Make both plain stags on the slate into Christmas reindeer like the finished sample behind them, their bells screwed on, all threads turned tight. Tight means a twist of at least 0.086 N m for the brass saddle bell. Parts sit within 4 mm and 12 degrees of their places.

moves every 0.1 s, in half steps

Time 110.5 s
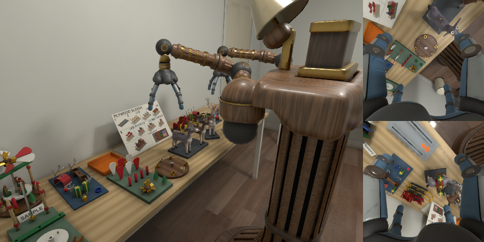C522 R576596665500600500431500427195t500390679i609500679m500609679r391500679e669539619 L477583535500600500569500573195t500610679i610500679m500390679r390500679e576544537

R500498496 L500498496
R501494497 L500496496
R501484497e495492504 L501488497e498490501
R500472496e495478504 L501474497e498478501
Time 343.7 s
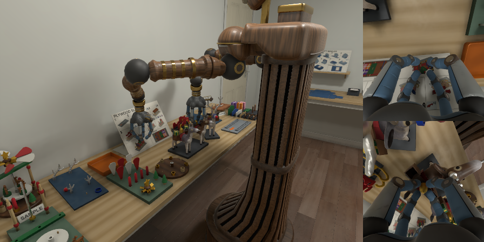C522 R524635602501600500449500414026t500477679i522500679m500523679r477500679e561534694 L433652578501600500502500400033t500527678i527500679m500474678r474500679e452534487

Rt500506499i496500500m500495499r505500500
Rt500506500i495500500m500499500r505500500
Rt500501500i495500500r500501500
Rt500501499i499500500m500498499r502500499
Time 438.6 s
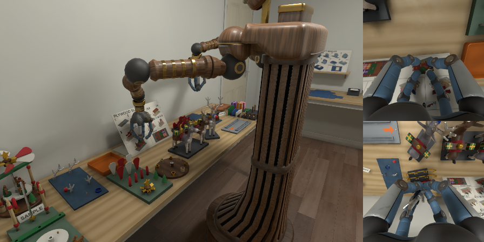C522 R528590651501600502400501490008t500485678i514500678m500513679r486500678e607508716 L433652578501600500502500400033t500527678i527500679m500474678r474500679e452534487

R521498396499500498500e435488477
R523498395e430486472
R523500395e426492467
R523500395e425494464
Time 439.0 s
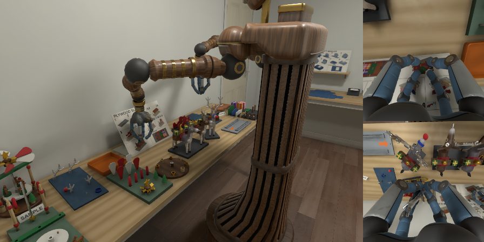C522 R533590625502600503400502490008t500485678i514500678m500513679r486499678e592505709 L433652578501600500502500400033t500527678i527500679m500474678r474500679e452534487

R521498396500500500500
R522502398
R522510398i493500496r507499496
R522530407e421512446
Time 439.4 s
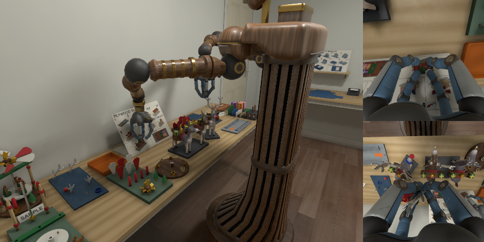C522 R538592602502600504400502491008t500485678i514500678m500513679r486499678e573503698 L433652578501600500502500400033t500527678i527500679m500474678r474500679e452534487

R518556424e428528451
R513578450e442546464
R508588474e461556482
R506582493e479558496
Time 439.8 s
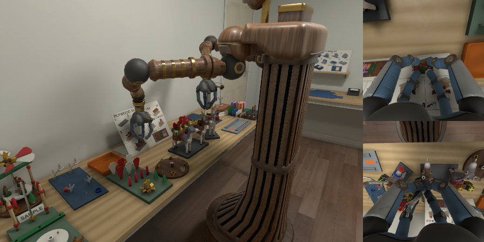C522 R540609592502600503400503491008t500485678i514500678m500513679r486499678e559511688 L433652578501600500502500400033t500527678i527500679m500474678r474500679e452533487

R504564500e489544500
R503540501
R502516499
R502502499500502500500
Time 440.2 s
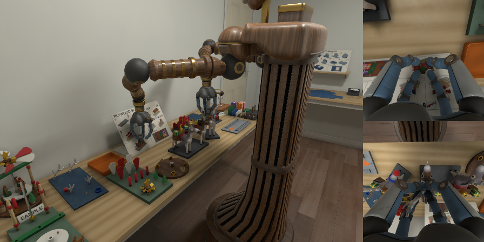C522 R539617592502600503400502491008t500485678i514500678m500513679r486499678e557517688 L433652578501600500502500400033t500527678i527500679m500474678r474500679e452533487

Rt500506497r507500497
hold
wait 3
R505500502
Ri493499497r508500496
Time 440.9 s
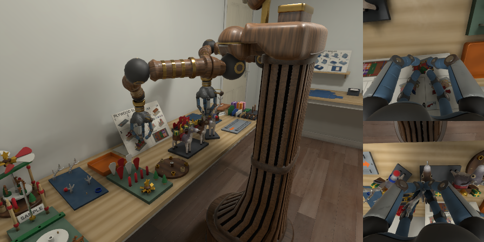C522 R540617592502600503400503491008t500485678i514500678m500513679r486499678e557517688 L433652578501600500502500400033t500527678i527500679m500474678r474500679e452533487

hold
hold
R502474499t500505498i496500498m498496498r505500498
R503446501
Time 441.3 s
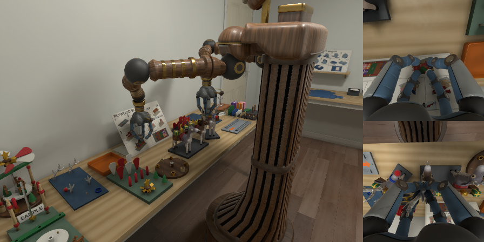C522 R540615592502600503400503491008t500485679i514499679m500513679r486499678e557516688 L433652578501600500502500400033t500527678i527500679m500474678r474500679e452533487

R502424505r505500497e522454510
R502412514t500505497i495499497m499494497r506500497e533444516
R498412538500502500500t500506497i494499496m499493496r507500496e554450533
R492426565500506500500i493499496m499492496e572464549
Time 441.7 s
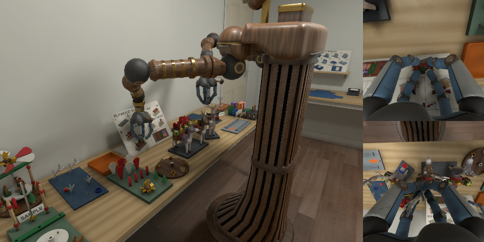C522 R539597596502600503400502492008t500485679i514499679m499513679r486500678e565505692 L433652578501600500502500400033t500527678i527500679m500474678r474500679e452534487

R487454587500508500500e583482559
R481478600499510498500t500506496r507500496e585498558
R482492607501510497500m499493496
R482498607502510499500
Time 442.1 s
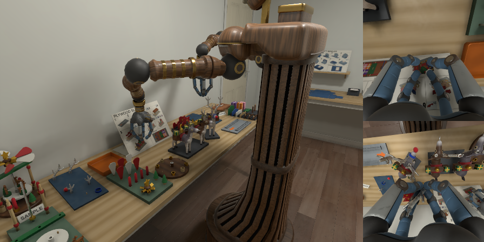C522 R535590618503600502400503499008t500485678i514499678m499513679r486500678e584503705 L433652578501600500502500400033t500527678i527500679m500474678r474500679e452534487

R481500605501510502500
R483500604503510501500e570510534
R484500606503510501500e564504526
R484500606503510501500e558508522
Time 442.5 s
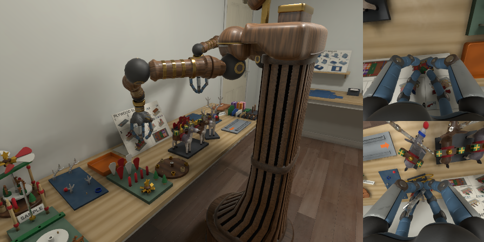C522 R530591641503600502400503506008t500485678i514499678m499513679r486500678e601505713 L433652578501600500502500400033t500527678i527500679m500474678r474500679e452534487

R483500604502510499500e553510520
R483500604500510500500e546510514
R481498605501508502500
R481498605503510501500
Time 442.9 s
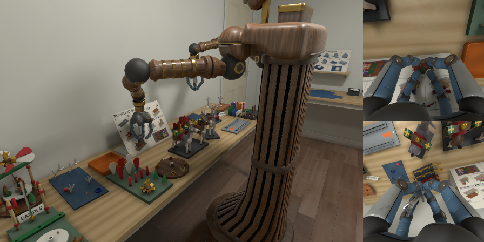C522 R526591664503600501401503513008t500485678i514499678m499513679r486500678e612508717 L433652578501600500502500400033t500527678i527500679m500474678r474500679e452534487

R483500604503510501500e523510507
R483500604503510501500e520508506
R483498604503510501500e513510505
R481498605503510501500e506512504
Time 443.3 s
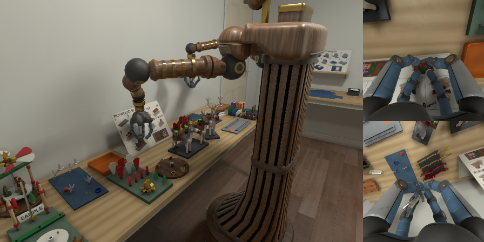C522 R521591688503600501402503521008t500485678i514499678m499513679r486500678e618510719 L433652578501600500502500400033t500527678i527500679m500474678r474500679e452534487

R481498605503510501500e499514503
R483500604503510501500e492514501
R482500602501508502500e489512500
R480500601501508502500m500493496r507499496e480516500
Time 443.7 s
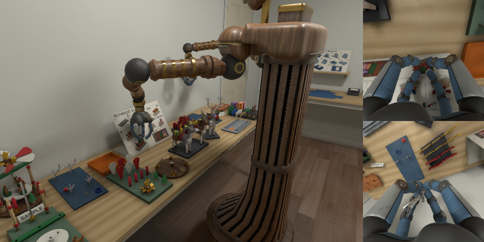C522 R517591711504600501404503528008t500485678i514499678m499513679r486500678e619512719 L433652578501600500502500400033t500527678i527500679m500474678r474500679e452534487

R481508600503510501500e471520500
R484524595503510501500e467526500
R486552576503508501500e470540501
R490578555e472550502
